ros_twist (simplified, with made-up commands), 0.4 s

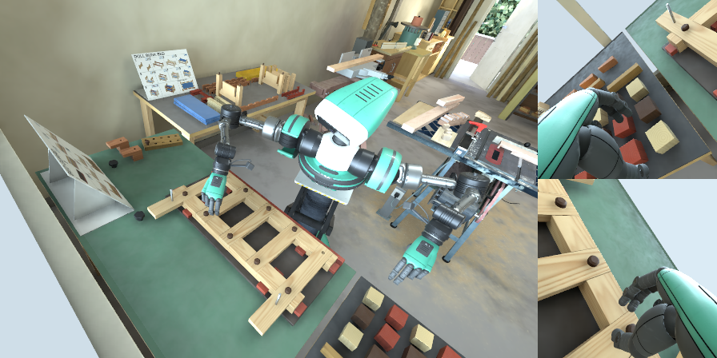R 509 -312 96, 1 -1 -100, 96 27 1, 31, tips 15 23 124, 24 69 125, 7 69 125, -10 41 66, -22 39 60. L 464 338 171, 2 0 -100, -96 28 -1, 67, tips 15 -6 124, 24 -88 125, 6 -88 125, -10 -40 66, -22 -39 60. Base. Camera 1078 53 849, -72 -24 -65, -44 89 16

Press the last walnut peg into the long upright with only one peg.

right_twist: {linear: {x: -0.084, y: -0.222, z: 0.000}, angular: {x: 0.01, y: -0.01, z: -0.52}}
right_gripper: {position: 0.031}
right_thumb: {thumb_x: 0.000, thumb_y: 0.000, thumb_z: 0.000}
right_index: {index_x: 0.000, index_y: 0.000, index_z: 0.000}
right_middle: {middle_x: 0.000, middle_y: 0.000, middle_z: 0.000}
right_ring: {ring_x: 0.000, ring_y: 0.000, ring_z: 0.000}
right_little: {little_x: 0.000, little_y: 0.000, little_z: 0.000}
left_twist: {linear: {x: 0.000, y: 0.000, z: 0.000}, angular: {x: 0.00, y: 0.00, z: 0.00}}
left_gripper: {position: 0.067}
left_thumb: {thumb_x: 0.000, thumb_y: 0.000, thumb_z: 0.000}
left_index: {index_x: 0.000, index_y: 0.000, index_z: 0.000}
left_middle: {middle_x: 0.000, middle_y: 0.000, middle_z: 0.000}
left_ring: {ring_x: 0.000, ring_y: 0.000, ring_z: 0.000}
left_little: {little_x: 0.000, little_y: 0.000, little_z: 0.000}
cmd_vel: {linear: {x: 0.000, y: 0.000}, angular: {z: 0.000}}
